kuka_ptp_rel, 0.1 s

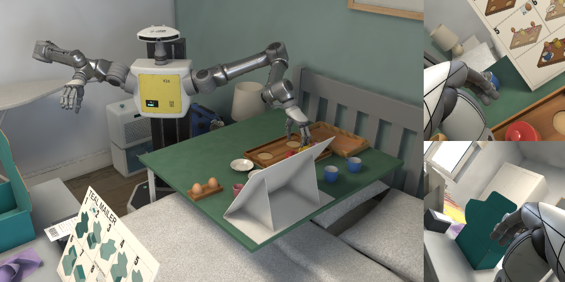R joints 144 108 -117 144 -128 61 -102, 497 -302 262, 58 -1 -81, 81 -2 58, 69, tips 12 8 134, 25 94 136, 7 93 135, -11 94 131. L joints 65 119 -78 117 69 -56 74, 479 673 131, -1 0 -100, -70 -71 0, 65, tips 12 -10 134, 26 -92 135, 7 -92 135, -11 -44 71. Torso joints 555. Base. Camera 2108 469 978, -88 -9 -47, -10 100 -1

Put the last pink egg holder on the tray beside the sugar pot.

L: PTP_REL {A1 0.12, A2 -1.61, A3 0.70, A4 0.19, A5 -0.84, A6 -0.91, A7 0.89}
L: GRIP(65.7)
